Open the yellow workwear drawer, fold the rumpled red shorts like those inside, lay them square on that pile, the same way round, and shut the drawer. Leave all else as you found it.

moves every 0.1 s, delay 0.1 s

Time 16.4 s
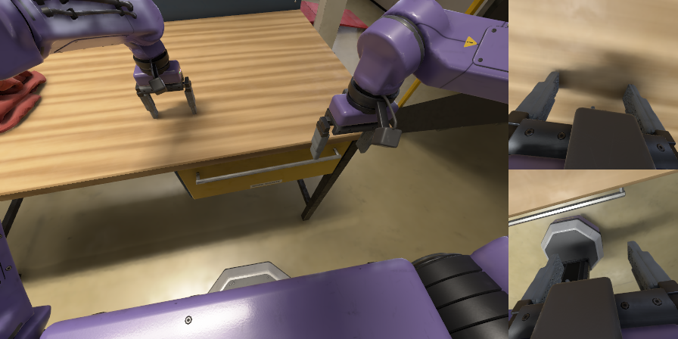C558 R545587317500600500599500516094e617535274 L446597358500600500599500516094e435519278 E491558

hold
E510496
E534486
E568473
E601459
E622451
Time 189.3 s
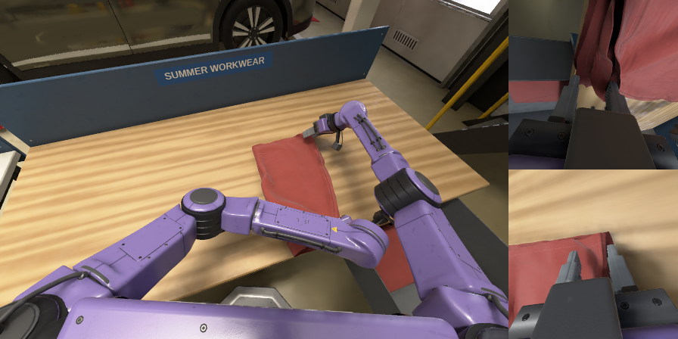C555 R558652404456581540588529537040e580593300 L564653301517590541461468586040e472603296 E503554

R512461488 L495461489e502489505
R512466489500498499500 L494468492499495498500e500491504
R511477489501494497500 L492481496497488495500e496497504
R510487490501491495500 L490492499495483492500e492503503
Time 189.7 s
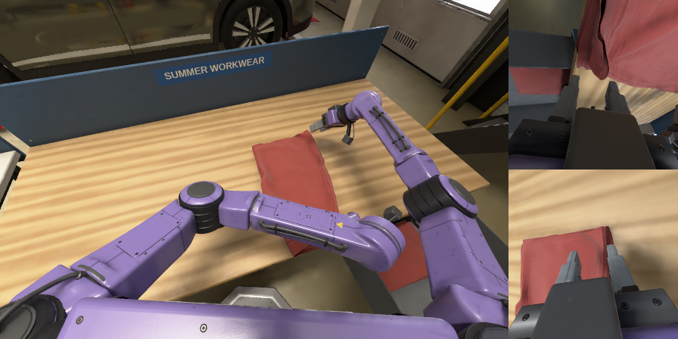C555 R562639401457581540588529537040e593592295 L563640298518590541460469586040e472599298 E503554

R509490490502490494500 L489496501493480491500e490504504
R510489489501490494500 L489496501493480491500e489504504
R511489487501490494530 L489496500493480491530e489503504
R511489486501489495500 L488495500494480491500e488505503
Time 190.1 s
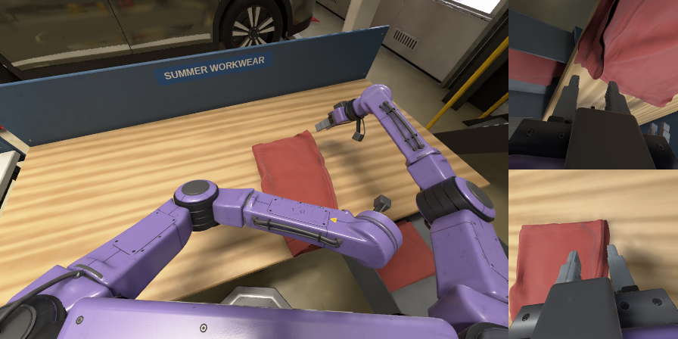C555 R566635397458583537585522547040e598590293 L559637298518591538439480576040e469600299 E503554

R511490486502489495500 L487495500494480491500
R511490486502489495500 L486495501493479491500
R511489485501490495500 L486495501493479491500e487503504
R511489484501490495500 L486495501493480492500e486503504
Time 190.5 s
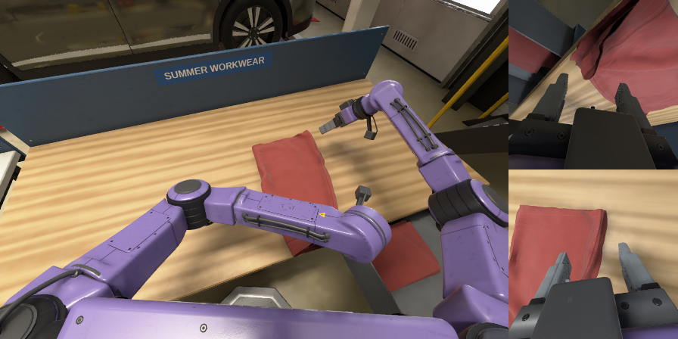C555 R570631392459585533580516559070e602589290 L555635298520591536420494560070e465602301 E503554

R511490483501490495500 L486495499493480492500e487504503
R509493486501492496500 L489496500495485494500
R505496492 L494498500497491497500
hold
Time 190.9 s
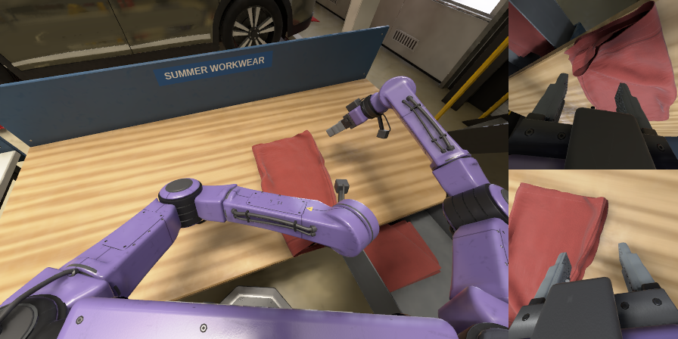C555 R574628387460587530574511567070e607588287 L550634298521592533409506541070e460603302 E503554

hold
hold
R503497493500496499500 L494498500498493497500
R506494485501493497500 L488496500496486495500
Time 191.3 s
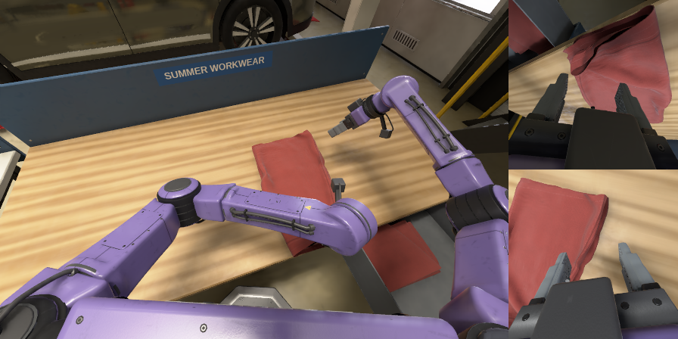C555 R574627386460587529572510569070e607588287 L549633298520592532407508536070e460603302 E503554

R509492479501490496500 L484495500494481493500e484502504
R508493477501489495500 L483495499493480492500e484503503
R508494476501489496500 L483496499492479492500e483504502
R507495475501489496500 L482495499492479493500e483501503
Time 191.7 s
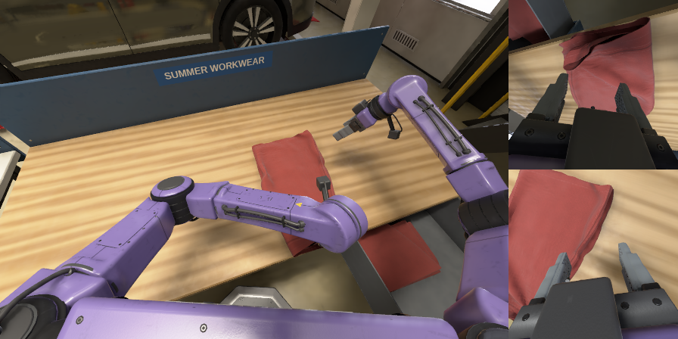C555 R577625381461588527566507575070e612587283 L546632298521593531403515520070e455603303 E503554

R506496474500489496500 L482496499492479493500e483500503
R505497473500489496500 L482496499493479493500e482499504
R504499473500489496500 L482496499493479493500e483499503
R504500472501489497500 L482496499493479494500e482499503
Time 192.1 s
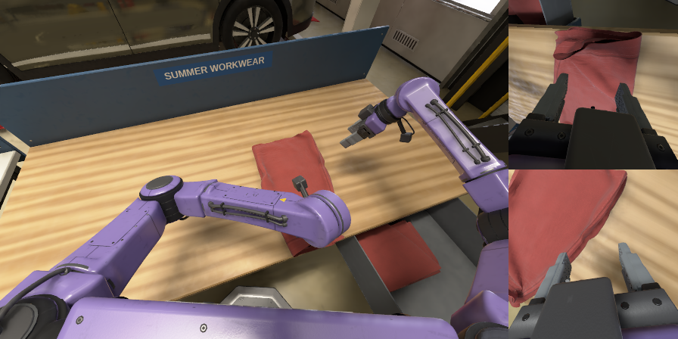C555 R579624371463590522555502584070e617586277 L538631298522594527404526490070e449604304 E503554

R503500472501488497500 L481497498492479494500
R503501471500488497500 L481498498492480494500
R502502471500489497500 L482499497492480494500
R501503471500489497500 L482499498492479494500e482500500
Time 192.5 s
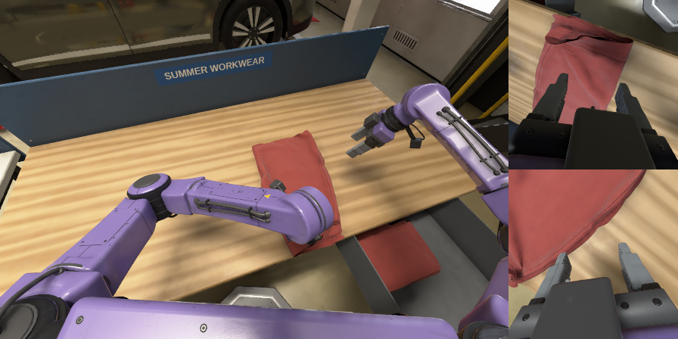C555 R580624361464591518542499591070e622585271 L532629297523594525413531463070e442603305 E503554

R500503471500489497500 L482500497492479495500e482501500
R500504471500488497500 L482500497492479495500e482501499
R499505472500488497500 L483501496492479495500e481500499
R499505473500488498500 L483501497492479495500e481500498
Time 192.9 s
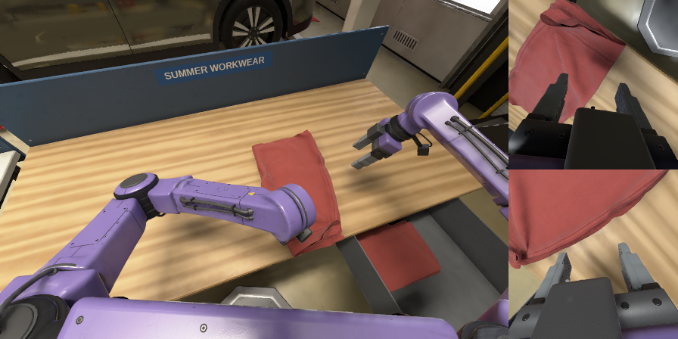C555 R581625351465593514529497596070e626584264 L526629296524595521427532439070e435603305 E503554

R498505474500489498500 L483502497492479495500e481500497
R498506474500489498500 L483502496492479495500e481500497
R498506475500489498500 L485503496492479495500e482501497
R498507476500488498500 L485504496492479496500e483501496
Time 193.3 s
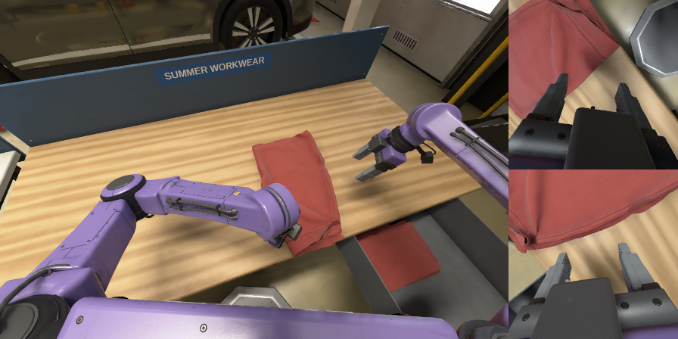C555 R580627341466594509516496599070e629583258 L520630295525595518448529420070e428603304 E503554

R498507477500488498500 L486504496492479496500e484503495
R498506478500488498500 L486504496492479496500
R498506479499489498500 L487505495492479496500
R498506480499489498500 L487505496492479496500
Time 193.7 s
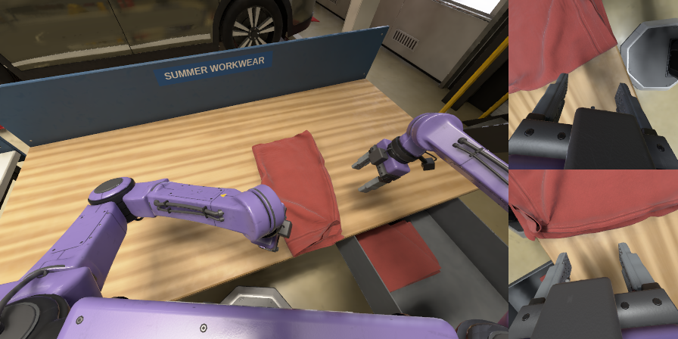C555 R579629333468595505501495600070e631581253 L515631293526595516472523407070e422604303 E503554

R497507481499489499500 L487505496491479496500e485502493
R497506481500488499500 L488504496491479496500e485503493
R497506482500488499500 L489504496491479497500e486502494
R498505483500488499500 L489504495492479497500e486502494
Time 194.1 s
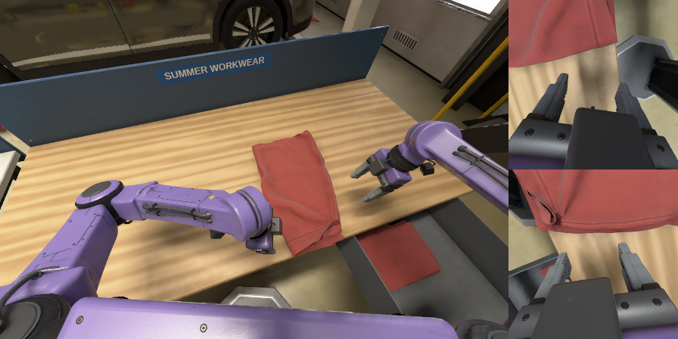C555 R579631326469595500487496599070e632580250 L510633292527595513499513401070e416604301 E503554

R498505484499488499500 L490505496492479497500
R498505485499489499500 L491504497492480497500
R498503490 L494503498494487498500
R499502495500497500500
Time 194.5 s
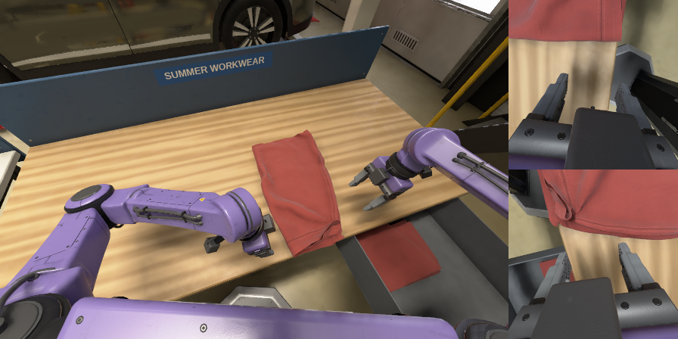C555 R578633320471596495473496596070e632579248 L507634291528595510525503403070e411605299 E503554

hold
L500500500500500500500
hold
R499500499500500500523 L501500500500500500505
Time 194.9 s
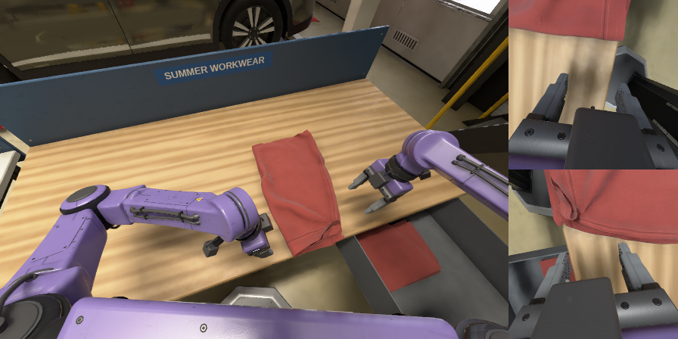C555 R577634319471596494470496595070e632579247 L506635291528596509530500405070e410605298 E503554

R496500494503500501500 L508500499504499502500
R492500488506501502500 L517500499508498504500e530495515
R490501483508501503500 L525499499511498506500e544492520
R488502480509501504500 L528500498511498507500e549489519
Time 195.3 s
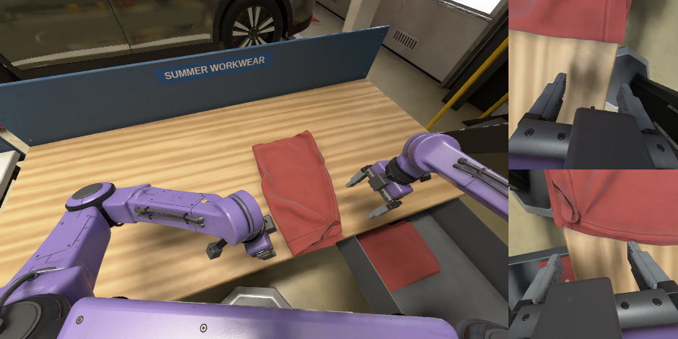C555 R577634317470595497470493595093e633578244 L508635290526596513531504405075e415604300 E503554

R487503480509501504500 L530501499511498507500e551487517
R486504480509502504500 L530502499512498506500
R486507480508502504500 L529504499512498506500
R487509481508502504500 L528507499512498506500e549488505
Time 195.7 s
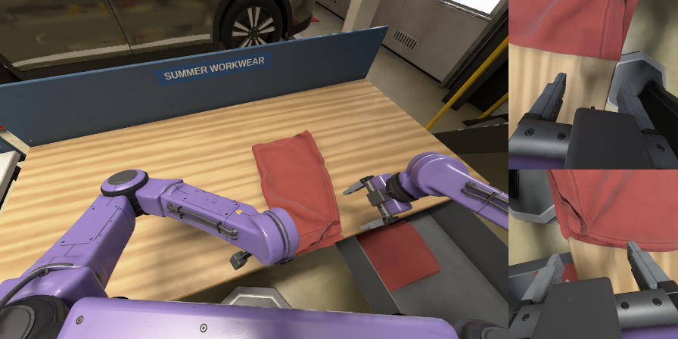C555 R572635310466594508472482594093e634572235 L518635290518595527532520408075e432600307 E503554

R488513484509501504500 L525511499511498506500
R489516488509501503500 L523515500511499506500
R491520491509501503500 L517519501511498506500
R493523494508502503500e499491495 L513523501511498505500
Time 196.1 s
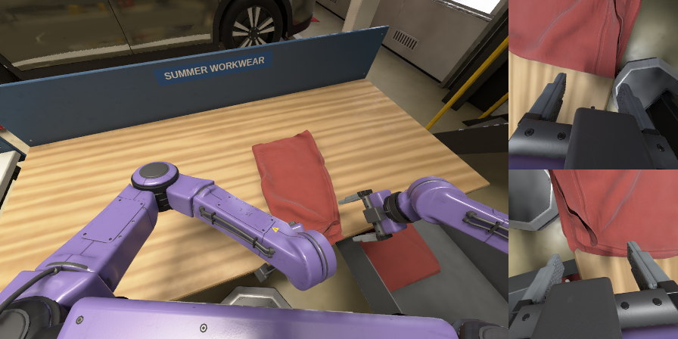C555 R567639305462591519475470592093e634566227 L528639290509591540532536412075e449595308 E503554

R495525497509502504500e499496497 L509526501507499503500
R496525499508501504500e500499501 L506528501e506517492
R496525500506501503500 L503529502e500519492
R497525501 L501529501500500500500e498518493
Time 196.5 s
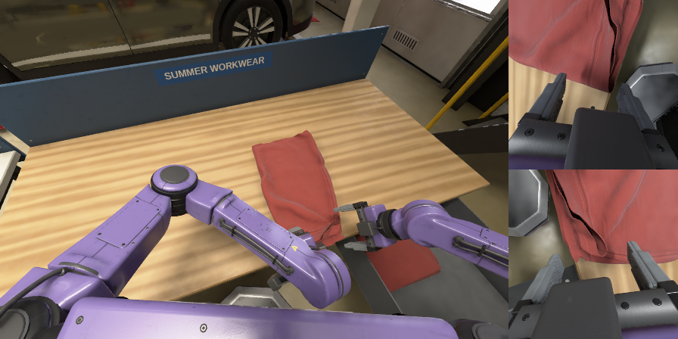C555 R565648303459586529479460589093e633565226 L532648290504587549532546417075e457597306 E503554

R497523502 L500526502e498515494
R499521502 L500523501e497512495
R499513502 L500515501
hold
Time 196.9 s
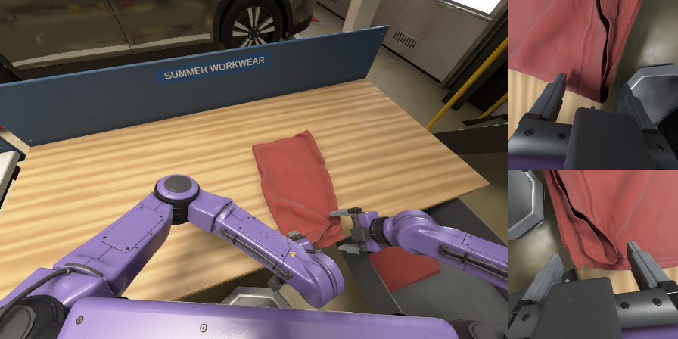C555 R564656303458585531480457588093e634569229 L532657291504587549532546417075e456603303 E503554

R500501500
hold
hold
R499501498500500500491 L500501500500500500495
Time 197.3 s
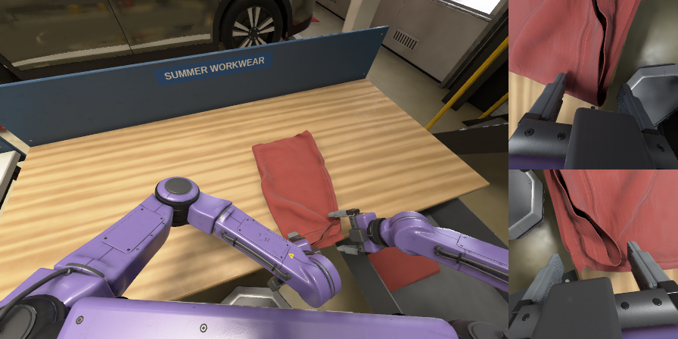C555 R564658304458585531480457588093e634570230 L532659291504587549532546417075e456604303 E503554

R499503497500500500482 L500502499500500500489
R498504496
R498503496500500500490 L500501498500500500495
R497502496 L501501499
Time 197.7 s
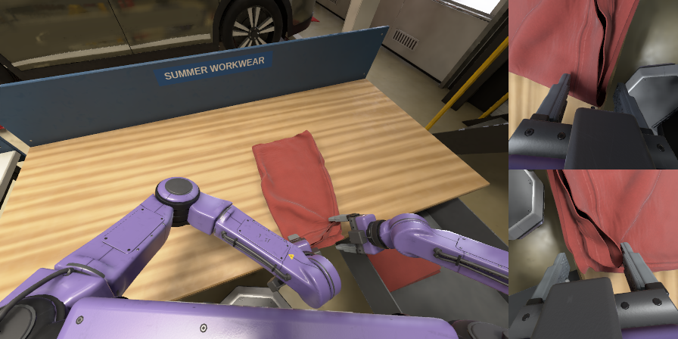C555 R564659303458585531480457588065e634570230 L532660291504587549532546417059e456604303 E503554

R498502495500500500491 L501502499500500500494
R499503496 L501502499
R500503496500500499490 L500502498500500500494
R500503496500500500491 L500502498
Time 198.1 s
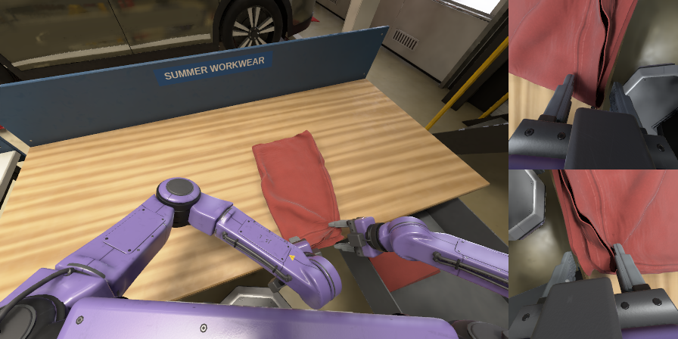C555 R563660301458585531480457588056e634570230 L532660290504587550532546417053e456604302 E503554

R500502496500500500494 L500502499500500500494
R500500498 L500499500
R500497500500500500494 L500497501500500500494
R499496502 L500495502
